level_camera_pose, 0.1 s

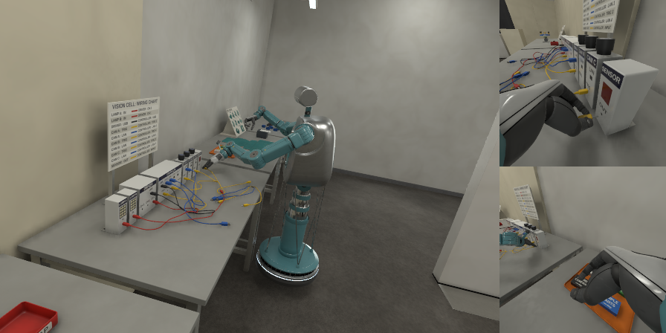R 65 462 2408, 8 75 -66, -99 0 -13, 11, tips 15 28 124, 15 66 125, 6 43 74. L -204 648 1833, -64 75 13, 19 0 98, 0, tips 15 -36 123, 17 -57 125, 6 -46 62. Base. Camera 694, 5 31 95, 99 -14 0
R516615852508575434401500487011t500500500i500500500m500500500 L449662708436575513519500598000t500500500i500500500m500500500 B500500500

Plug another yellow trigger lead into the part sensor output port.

R516615852508575434401500487012t500501500 Lt505487496i501513495
